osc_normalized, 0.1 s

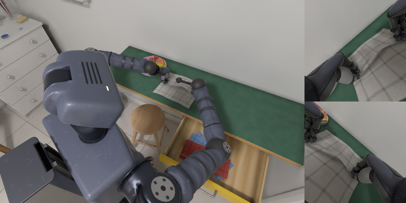R 641 68 847, 2 7 -100, 91 41 5, 0, tips 14 44 125, 21 51 126, 3 48 125, -13 47 122, -27 49 109. L 585 250 846, 6 -5 -100, -98 -17 -5, 0, tips 15 -36 125, 22 -51 126, 4 -48 125, -13 -47 121, -28 -49 109. Base. Camera 39 -277 1643, 38 47 -80, 74 -67 -5

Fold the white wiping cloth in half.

[0.005, -0.003, 0.022, 0.000, 0.000, 0.000, 1.00, 0.000, 0.000, 0.000, 0.000, 0.000, 0.000, 0.000, 0.000, 0.000, 0.000, 0.000, 0.000, 0.000, 0.000, 0.000, 0.000, 0.006, 0.013, 0.000, 0.000, 0.000, 1.00, 0.000, 0.000, 0.000, 0.000, 0.000, 0.000, 0.000, 0.000, 0.000, 0.000, 0.000, 0.000, 0.000, 0.000, 0.000, 0.000, 0.000, 0.000]
